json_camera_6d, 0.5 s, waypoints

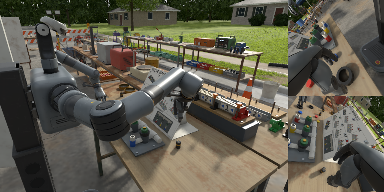R 165 93 846, 0 92 39, 1 -39 92, 46, tips 17 16 124, 26 78 125, 6 78 125, -13 40 67. L -340 71 1384, 1 92 38, -60 -30 74, 72, tips 17 -3 124, 28 -91 125, 6 -91 125, -13 -40 67. Base. Camera 665, 0 -92 -39
{"right": {"position": [0.165, 0.093, 0.846], "rotation": [-1.000, -0.003, 0.006, 0.006, -0.388, 0.922], "gripper": 0.046, "thumb": [0.017, 0.016, 0.124], "index": [0.026, 0.078, 0.125], "middle": [0.006, 0.078, 0.125], "ring": [-0.013, 0.040, 0.067]}, "left": {"position": [-0.340, 0.071, 1.384], "rotation": [-0.798, 0.237, -0.553, -0.602, -0.302, 0.739], "gripper": 0.072, "thumb": [0.017, -0.003, 0.124], "index": [0.028, -0.091, 0.125], "middle": [0.006, -0.091, 0.125], "ring": [-0.013, -0.040, 0.067]}, "base": [0.000, 0.000, 0.000]}

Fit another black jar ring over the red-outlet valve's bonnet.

{"right": {"position": [0.165, 0.093, 0.846], "rotation": [-1.000, -0.003, 0.006, 0.006, -0.388, 0.921], "gripper": 0.047, "thumb": [0.017, 0.016, 0.124], "index": [0.027, 0.078, 0.125], "middle": [0.006, 0.078, 0.125], "ring": [-0.013, 0.040, 0.066]}, "left": {"position": [-0.341, 0.111, 1.398], "rotation": [-0.793, 0.245, -0.558, -0.609, -0.306, 0.732], "gripper": 0.071, "thumb": [0.018, -0.002, 0.124], "index": [0.028, -0.091, 0.125], "middle": [0.006, -0.090, 0.125], "ring": [-0.013, -0.040, 0.066]}, "base": [0.000, 0.000, 0.000]}
